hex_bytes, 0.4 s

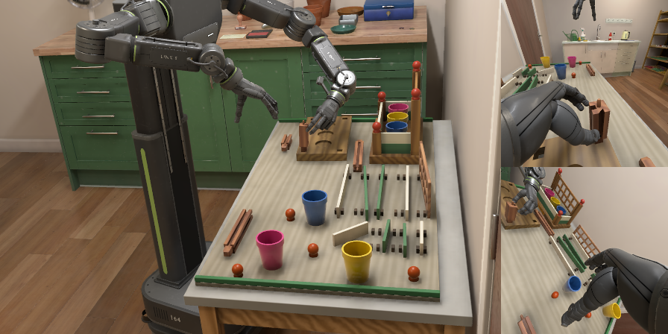R -46 591 1567, 0 100 0, 99 0 16, 81, tips 13 -10 103, 18 89 104, 3 90 105, -11 90 102, -24 88 86. L 121 787 1932, -67 74 -3, 9 12 99, 43, tips 12 -11 104, 20 -67 105, 5 -67 105, -8 -33 55, -18 -33 50. Base. Camera 910, -4 43 90, 99 10 0

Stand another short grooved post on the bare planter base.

8008008008008008000008008008008008008008008008008008008008008008008507EB7A47CF7D083B9A38027A880D80085E8007FF8617FF800800800800800800800800800
